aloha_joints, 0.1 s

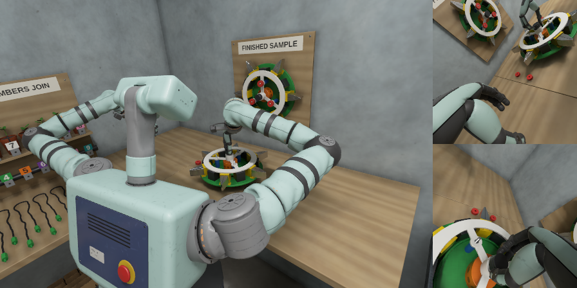R joints 105 50 -55 109 107 -96 77, 522 -6 973, -6 2 -100, 81 59 -4, 21, tips 12 22 104, 20 55 106, 5 55 105. L joints 114 117 -77 113 143 -79 11, 468 367 1019, -1 -1 -100, -82 57 0, 49, tips 13 -9 104, 20 -70 105, 5 -70 105. Torso joints 118. Base. Camera -178 -394 1363, 77 49 -41, 49 -87 -11
[1.998, 2.034, -1.351, 1.969, 2.490, -1.375, 0.185, 0.60, 0.013, -0.009, 0.104, 0.020, -0.070, 0.105, 0.005, -0.070, 0.105, 1.825, 0.877, -0.964, 1.902, 1.871, -1.675, 1.337, 0.26, 0.012, 0.022, 0.104, 0.020, 0.055, 0.106, 0.005, 0.055, 0.105, 0.118, 0.000, 0.000, 0.000]

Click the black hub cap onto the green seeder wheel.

[1.998, 2.034, -1.351, 1.969, 2.490, -1.375, 0.185, 0.60, 0.013, -0.009, 0.105, 0.020, -0.070, 0.105, 0.005, -0.070, 0.105, 1.823, 0.876, -0.964, 1.903, 1.869, -1.674, 1.337, 0.07, 0.014, 0.043, 0.097, 0.018, 0.043, 0.102, 0.005, 0.046, 0.101, 0.118, 0.000, 0.000, 0.000]
